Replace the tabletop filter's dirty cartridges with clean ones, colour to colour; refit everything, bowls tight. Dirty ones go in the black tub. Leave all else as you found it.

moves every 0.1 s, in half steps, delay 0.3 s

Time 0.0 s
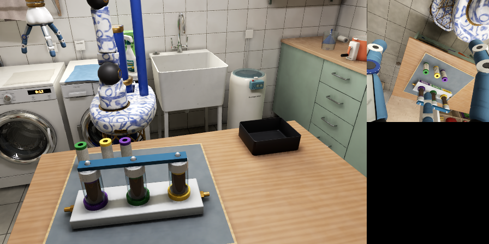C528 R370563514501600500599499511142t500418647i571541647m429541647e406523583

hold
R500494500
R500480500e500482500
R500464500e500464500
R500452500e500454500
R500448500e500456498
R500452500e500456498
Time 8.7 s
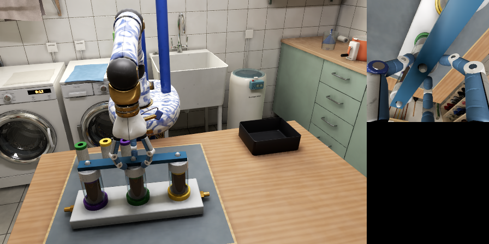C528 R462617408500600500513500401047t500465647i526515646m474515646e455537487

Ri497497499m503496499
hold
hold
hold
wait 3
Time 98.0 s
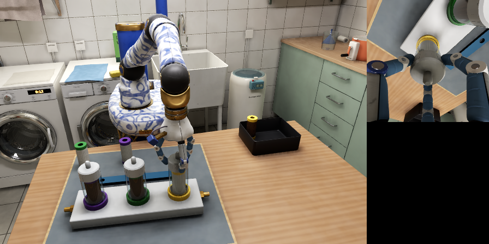C528 R492623414500600500468500595052t500466646i529517646m470517646e479542492

R500500500500438500500t500498500i502501500m498501500
R498498500500412500500t500495500i505502500m496502500
R498498500500394500500
R500498500500388500500
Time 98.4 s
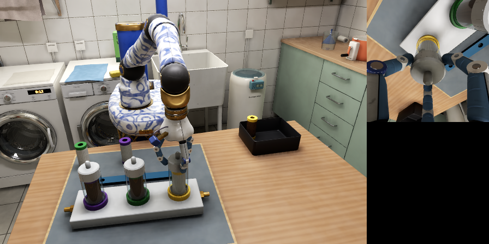C528 R492622414500600500456500590057t500464646i531518646m468518646e478542492

R500498502500386500500m499501500
R500498502500386500500m499501500
R500500500500386500500
R500500500500386500500
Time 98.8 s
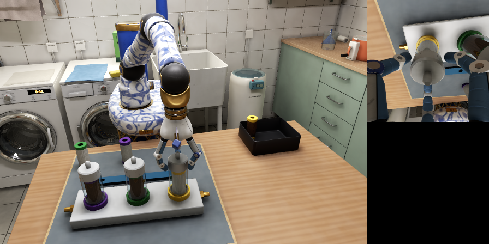C528 R492622414500600500408500539065t500459646i535520646m465520646e474540491

R500500500500386500500
R500498500500386500500
R498498500500386500500
R498498500500386500500
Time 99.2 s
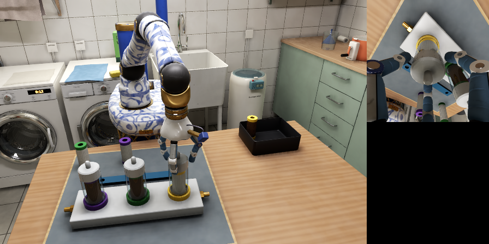C528 R493622414500600500409500457067t500459646i536520646m464521646e470539490

R500500500500386502500
R500500500500384502500
R500500500500384500500
R500500500502386500500e473504488
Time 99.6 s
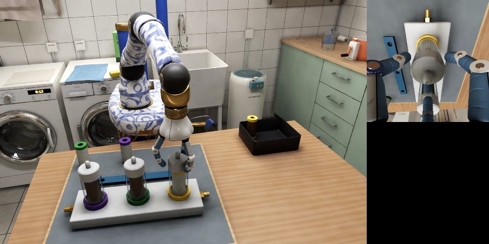C528 R493622414500600500471500404067t500459646i536520646m464521646e465539488

R500500500502386500500
R500500500500386500500
R500500502500386502500
R500500502500386502500
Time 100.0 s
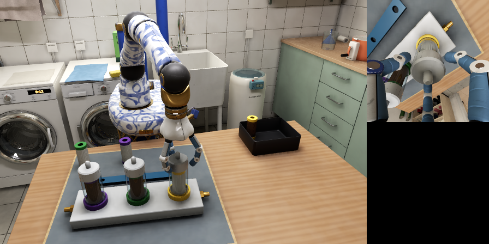C528 R493622414500600500552500415067t500459646i536520646m464521646e461539486

R500500500500386502500
R500500500500386500500
R500500500502386500500
R498500500502386502500
